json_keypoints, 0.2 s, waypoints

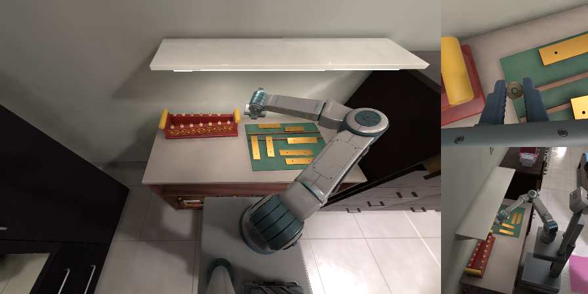R 635 -37 169, 50 -10 -86, -18 -98 1, 19. Base. Camera -5 150 776, 57 0 -82, 1 -100 0
{"arm": {"points": [575.3, -24.9, 272.5, 638.8, -17.6, 169.0, 631.6, -56.3, 169.3]}, "base": [0.0, 0.0, 0.000]}

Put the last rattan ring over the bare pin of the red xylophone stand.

{"arm": {"points": [599.4, 26.4, 275.4, 662.8, 31.3, 171.9, 655.3, -4.8, 172.2]}}
